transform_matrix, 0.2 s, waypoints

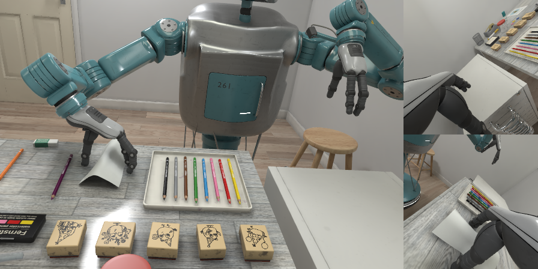R 600 -348 14, 1 3 -100, 15 99 3, 89, tips 15 -7 124, 22 97 127, 4 99 126. L 510 200 166, 0 0 -100, -100 0 0, 96, tips 15 12 123, 21 -106 124, 4 -106 125. Camera 1203 -201 380, -90 9 -42, 5 99 9
right matrix: -0.989 0.147 0.005 0.600 0.147 0.989 0.025 -0.348 -0.001 0.026 -1.000 0.014; gripper: 0.089; thumb: 0.015 -0.007 0.124; index: 0.022 0.097 0.127; middle: 0.004 0.099 0.126
left matrix: 0.000 -1.000 0.000 0.510 -1.000 0.000 0.000 0.200 0.000 0.000 -1.000 0.166; gripper: 0.096; thumb: 0.015 0.012 0.123; index: 0.021 -0.106 0.124; middle: 0.004 -0.106 0.125

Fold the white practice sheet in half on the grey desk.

right matrix: -0.989 0.147 -0.002 0.599 0.147 0.989 0.019 -0.348 0.005 0.018 -1.000 0.008; gripper: 0.096; thumb: 0.015 -0.018 0.120; index: 0.021 0.106 0.124; middle: 0.004 0.112 0.124
